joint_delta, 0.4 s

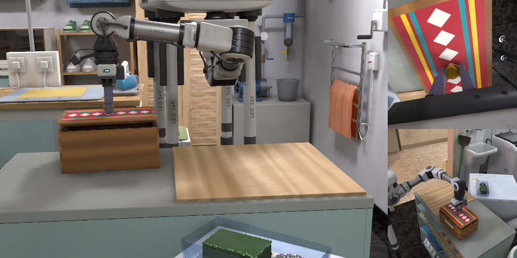R joints 5 107 80 94 73 98 -5, 539 -421 153, 0 0 -100, -99 12 0, 29. Torso joints 561. Base. Camera 1835 -526 390, -94 25 -23, 26 97 -2

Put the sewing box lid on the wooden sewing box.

R505507509500507507499471 B500500500
